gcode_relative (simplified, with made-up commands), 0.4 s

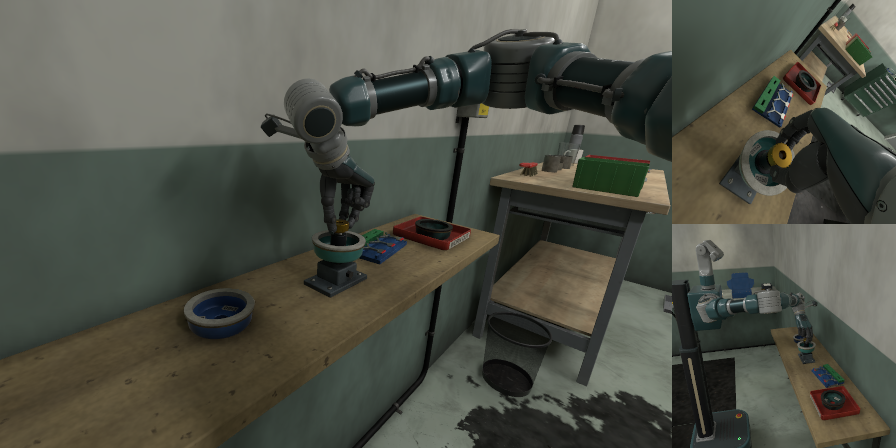R 565 -201 971, 0 -2 -100, 13 -99 2, 27, tips 14 25 124, 24 67 125, 5 67 125, -10 43 56, -22 42 51. Base. Camera 166 260 1165, 63 -71 -31, -74 -67 5

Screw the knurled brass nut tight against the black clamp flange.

G91 G1 X-0.3 Y0.6 Z0.4 A-0.1 B-0.4 C-20.3 S27.3
M100 (thumb) -3.0 -17.2 3.9
M100 (index) 1.1 8.4 1.7
M100 (middle) -0.2 6.6 2.2
